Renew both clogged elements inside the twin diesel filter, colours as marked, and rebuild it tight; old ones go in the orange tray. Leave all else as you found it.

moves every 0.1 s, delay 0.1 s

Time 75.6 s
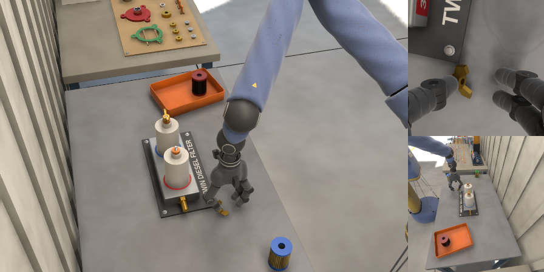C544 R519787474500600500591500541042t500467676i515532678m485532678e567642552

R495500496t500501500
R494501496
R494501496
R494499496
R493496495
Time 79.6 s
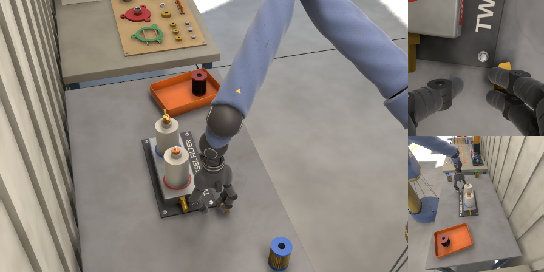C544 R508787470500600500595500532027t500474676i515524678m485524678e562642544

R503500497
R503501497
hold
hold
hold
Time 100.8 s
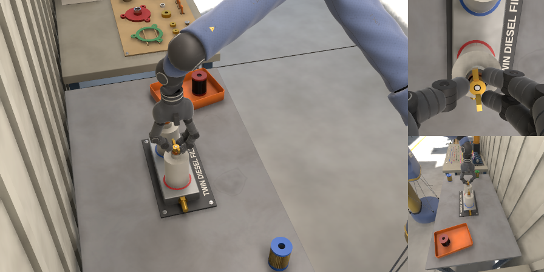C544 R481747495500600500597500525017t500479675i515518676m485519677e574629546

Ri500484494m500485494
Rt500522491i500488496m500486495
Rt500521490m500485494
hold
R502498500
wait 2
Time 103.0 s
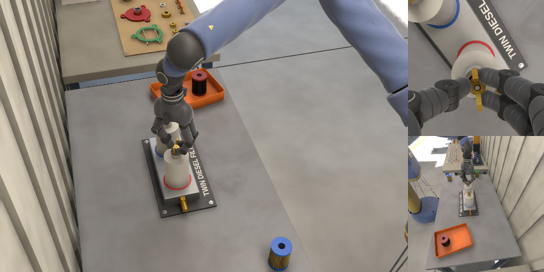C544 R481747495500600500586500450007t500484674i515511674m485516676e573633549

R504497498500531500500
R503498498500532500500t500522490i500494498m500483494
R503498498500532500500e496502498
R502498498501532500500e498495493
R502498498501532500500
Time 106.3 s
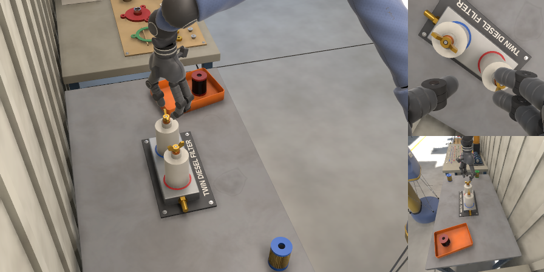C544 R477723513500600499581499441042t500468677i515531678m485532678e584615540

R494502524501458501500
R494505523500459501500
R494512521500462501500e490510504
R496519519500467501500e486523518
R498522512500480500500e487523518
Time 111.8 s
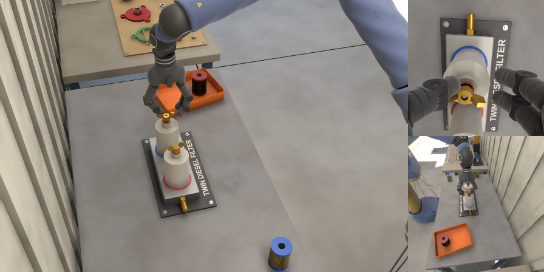C544 R474746529501600500597499524040t500469676i515531678m485532678e580623547

R521497478
R528497492
R529497505
R522498518
R511498526t500504499
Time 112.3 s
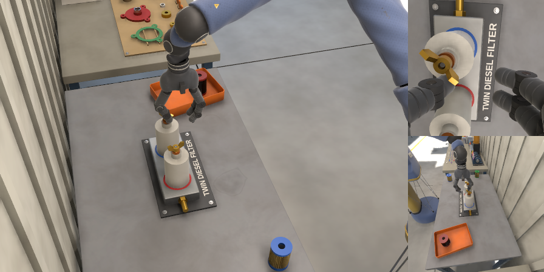C544 R485745526500600500597500525046t500463677i515531678m485532678e588622552

R496499527t500504499
R483499523t500503499
R474500510
R472499495t500499500
R480499481
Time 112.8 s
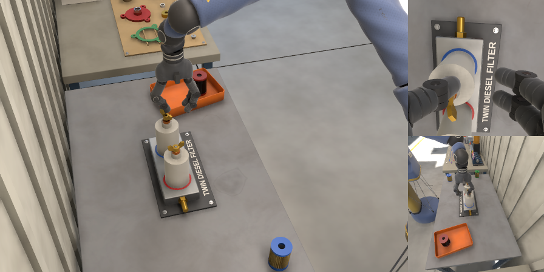C544 R477745535501600499597499525039t500470676i515531678m485532678e583624550

R491498472t500497501
R507497472t500497501
R517497478t500502501i500496500m500496500
R509499492t500501500i500495500m500490500
R494502504t500501500i500495500m500495500
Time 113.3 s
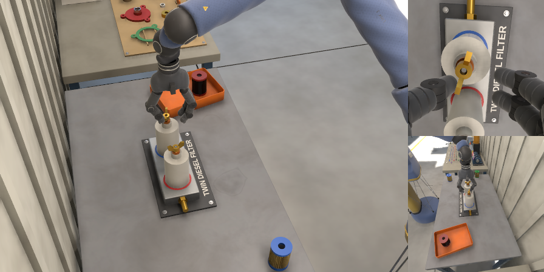C544 R478745524500600500597500524041t500467677i515530678m485530678e582623547

R486504510i500495500m500495500
R487503509i500495500m500496500
R494500505t500503499i500499499m500498499
Rt500508498i500496499m500495499
Rt500506500i500498500m500499500
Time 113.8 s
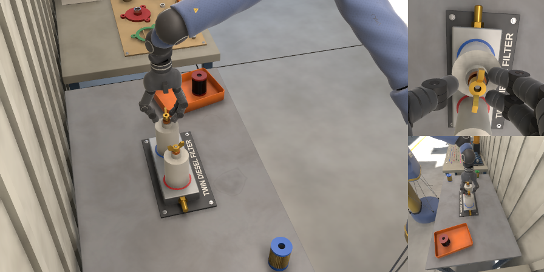C544 R472747528501600499597499524032t500469677i515524678m485523678e578624546

R502498500i500497501m500496501
Rt500503501i500497501m500497501
Rt500504500i500496500m500496500
Rt500505500i500495500m500494500
Rt500505500i500495500
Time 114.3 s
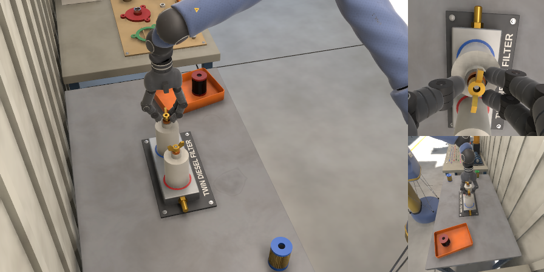C544 R473747528501600500597500524020t500476677i515519678m485518678e578624546

Rt500505500i500495500m500495500
Rt500505500i500495500m500494500
Rt500500499i500495500m500494500
Rt500503499i500498499m500498499
Rt500508497i500494497m500495497
Rt500515495i500491496m500492496
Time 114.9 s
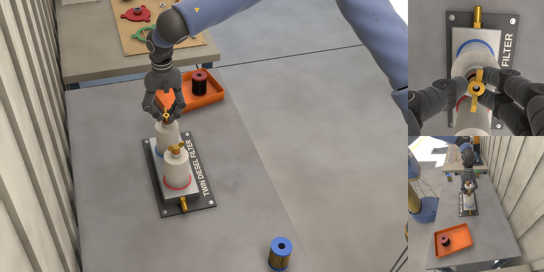C544 R473747528500600500597500524011t500480677i515514679m485512679e579624546

Rt500513495i500491496
R502498500500498500500t500513495i500490496m500491496
R502498500500484500500t500514494i500489495m500490495
R502498499500470500500m500490496
R501498499500464500500m500491496
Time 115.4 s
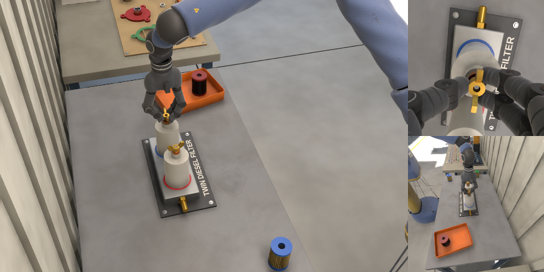C544 R473747528501600500592499540008t500482676i515513678m485511678e578623544

R501497500499462501500e497493488
R501498500499462501500e497498494
R502498500500466501500e496503500
R502497500500479500500
hold
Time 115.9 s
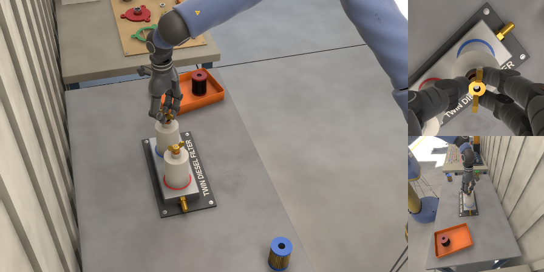C544 R473747528501600500548500588008t500482676i515513677m485512678e579619539

R501498500500499500500
hold
R501496500
R501489500e499502501
R501480500e500503503
R498475500500501500500e498505503
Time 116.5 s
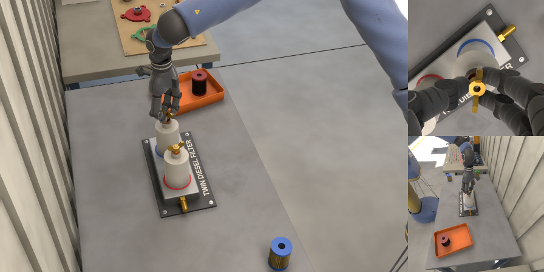C544 R473745528501600500545500589008t500482676i515513677m485512678e579619539

R493477501500503500500e493504497
R481488503500505500500e482508489
R471501505501507500500e470515485
R464516507500509500500e463524485
R461526509500510500500e460531487
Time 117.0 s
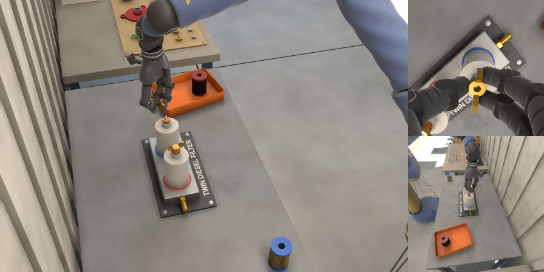C544 R465738530501600500552500586008t500482676i515513677m485512678e574621537

R464532509500509501500
R467535508501509501500
R471539507500508501500
R474541506500507502500
R478544505500506502500
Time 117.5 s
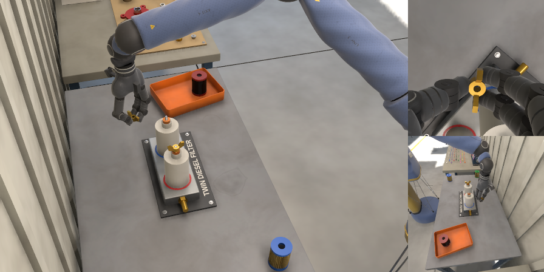C544 R444756534502600500565499576008t500482676i515513677m485512678e554638529

R481545504500505501500
R487547504500504501500
R492545502500503502500
R497537501
R501526500500501501500
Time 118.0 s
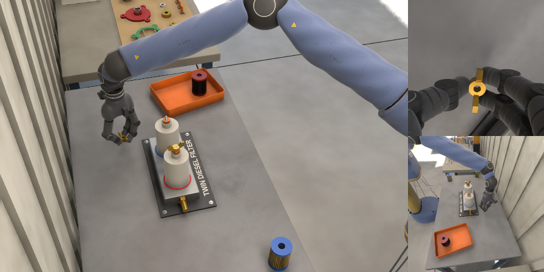C544 R434782537501600500572499570008t500482676i515513677m485512678e543656528

R503516500
R502508499t500510496i500492497m500492497
R502504499t500503499i500497499m500497499
Rt500499500i500501500m500501500
Rt500497500i500502500m500502500
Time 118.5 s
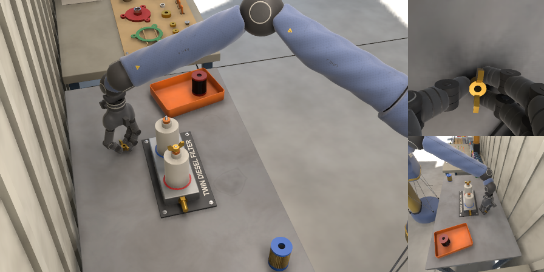C544 R434790537500600500572500569008t500483676i515514677m485512678e541660529

Rt500496500i500503500m500503500
R502504500t500495501i500505500m500504500
Rt500493502i500508501m500510501
Rt500491502i500509501m500511501
Rt500490503i500509502m500511502
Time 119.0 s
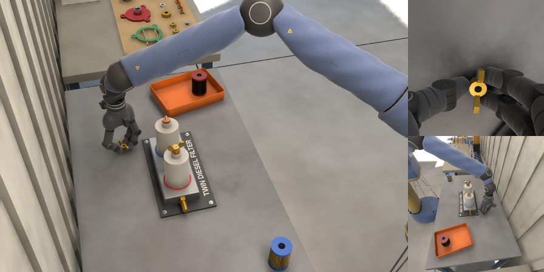C544 R434790537500600500572500569012t500481675i515516676m485515677e541660529

Rt500489503i500508502m500509502
R502502499t500484503i500513502m500513501
R503495499t500474502i500523502m500523501
R503484499t500464500i500532500m500532499
R503466499t500465498i500529499m500526499
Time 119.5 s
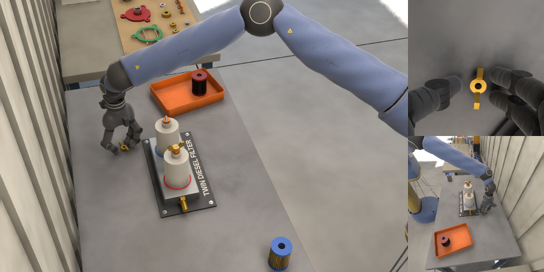C544 R434790537500600500572500569042t500467677i515530678m485531678e541660529

R504451498t500488499i500514499m500513500
R508446497500502500500t500502500i500503500m500502500
R513447497500505500500t500509501m500498501
R517449496500507500500i500497500
R522451495501508499500e516478503
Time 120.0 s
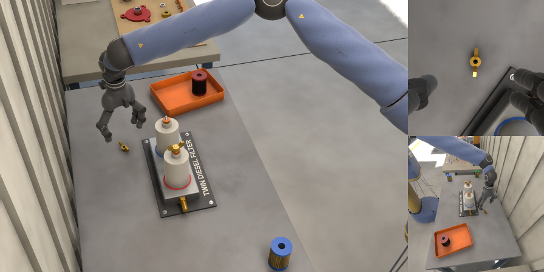C544 R437767536500600499575501566087t500444676i515554678m485553678e548646528

R527453493501510499500i500499500
R531455493500511499500
R535458492500513499500
R538461491500515499500
R542469491500516498500
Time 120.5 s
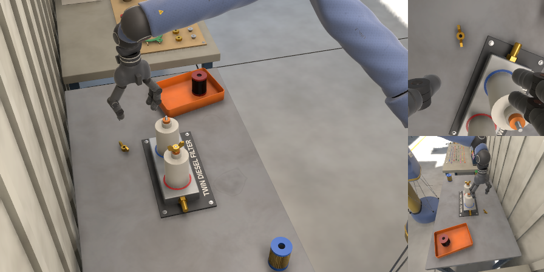C544 R451743533499600500586501551083t500446677i515552678m485552678e564630536

R543478491500516498500
R536493492500513499500
R528509494500510499500
R517527497500506498500
R509540498500503498500
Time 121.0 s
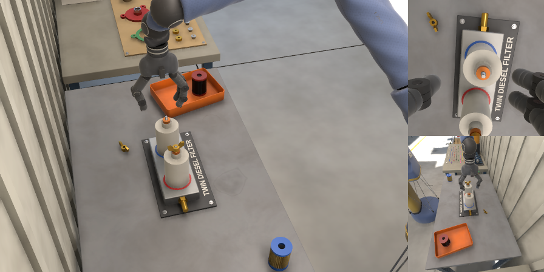C544 R471736528499600500596501527083t500446677i515552678m485552678e579626549

R504545499
R502542500
R502531500500500501500
R502518499t500504500i500496500m500496500
R503508499t500512500i500488500m500488500
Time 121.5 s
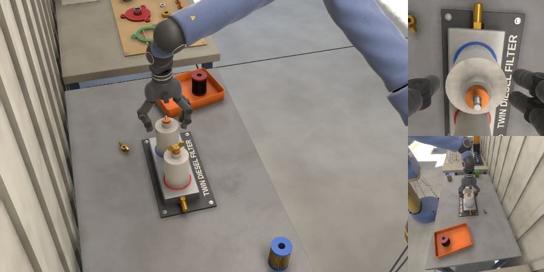C544 R472758528501600500597499524083t500446677i515552678m485552678e575636554

R502502499i500488500
Rt500512500i500488500m500488500
R501499500t500501499i500500501m500499499
Rt500508498i500495499m500494498
Rt500516497i500489498m500488498
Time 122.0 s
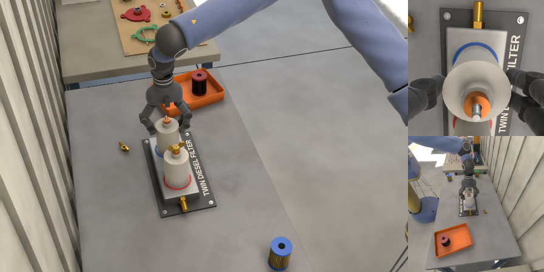C544 R473760528500600500597500524069t500454677i515544679m485545678e575638555

R501497499t500522496i500484497m500484498
R502489499m500484498
R502478499i500484497m500482497
R502463499e504489493
R502451499e505484489
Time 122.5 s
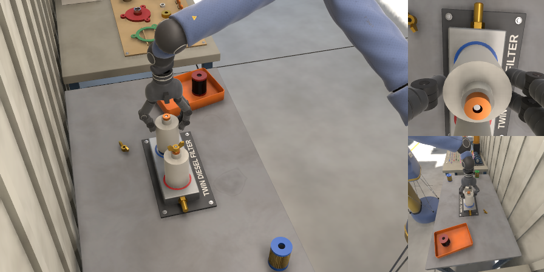C544 R473755528500600500597500524066t500455676i515543678m485544678e576636555

R501445499
R500444499
R501445499
R500448498
R498456496
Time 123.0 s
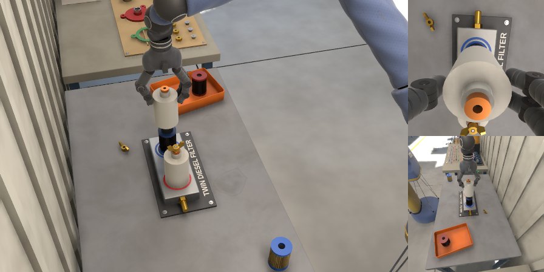C544 R473726528500600500597500524066t500455676i515543678m485544678e582623547

R493468493
R486485488
R478502482
R473517478
R471528477500500500500
